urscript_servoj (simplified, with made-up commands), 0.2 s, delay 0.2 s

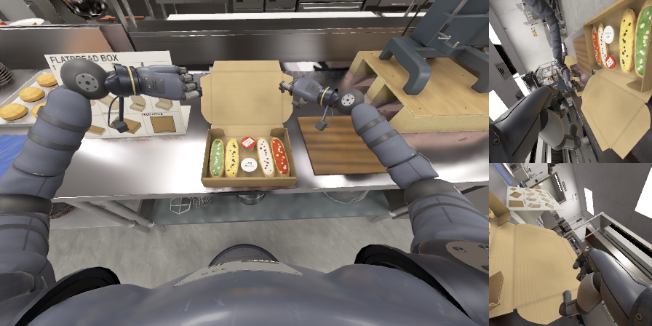R joints 39 46 -34 90 94 -31 -60, 668 -208 138, 64 28 -72, 35 72 59, 30, tips 15 15 107, 16 78 107, 6 44 74, -10 40 67, -21 39 60. L joints 48 46 -31 112 89 -54 -91, 578 122 255, 84 -33 -43, 37 93 1, 23, tips 16 -20 108, 16 -73 108, 6 -44 74, -10 -40 65, -21 -39 59. Torso joints 730. Base. Head -4 57. Camera 120 -6 538, 54 -4 -84, -7 -100 0
right: servoj([0.6782, 0.8035, -0.5901, 1.5795, 1.6479, -0.5429, -1.0431])
right: rq_move(174)
right: set_thumb([0.015, 0.015, 0.107])
right: set_index([0.016, 0.078, 0.107])
right: set_middle([0.006, 0.044, 0.074])
right: set_ring([-0.010, 0.040, 0.067])
right: set_little([-0.021, 0.039, 0.060])
left: servoj([0.8311, 0.8082, -0.5394, 1.9526, 1.5537, -0.9502, -1.5956])
left: rq_move(194)
left: set_thumb([0.016, -0.020, 0.108])
left: set_index([0.016, -0.073, 0.108])
left: set_middle([0.006, -0.044, 0.074])
left: set_ring([-0.010, -0.040, 0.065])
left: set_little([-0.021, -0.039, 0.059])
set_torso([0.730])
set_base([0.000, 0.000, 0.0000])
set_head([-0.0711, 0.9944])

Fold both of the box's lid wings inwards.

right: servoj([0.6559, 0.4588, -0.1693, 1.1350, 1.8804, -0.8347, -1.9957])
right: set_index([0.015, 0.078, 0.107])
right: set_middle([0.006, 0.044, 0.075])
right: set_ring([-0.010, 0.040, 0.066])
right: set_little([-0.021, 0.039, 0.059])
left: servoj([0.9003, 0.6816, -0.5390, 1.7150, 1.6873, -1.0040, -1.9555])
left: rq_move(174)
left: set_thumb([0.016, -0.016, 0.107])
left: set_index([0.015, -0.078, 0.108])
left: set_middle([0.006, -0.044, 0.075])
left: set_ring([-0.010, -0.040, 0.066])
left: set_little([-0.021, -0.039, 0.060])
set_base([0.000, 0.000, 0.0005])
